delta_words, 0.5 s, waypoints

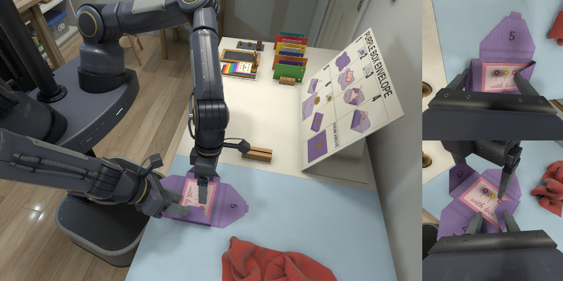R -74 627 330, 67 73 12, 45 -27 -85, 47. L -6 626 388, -4 98 -20, -19 -20 -96, 100. Base. Camera 650, 1 75 66, 100 -1 0

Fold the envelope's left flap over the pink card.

R down 9 tipnear 1 open 1 L right 1 up 4 near 12 tipaway 2 tipleft 2 B500500500
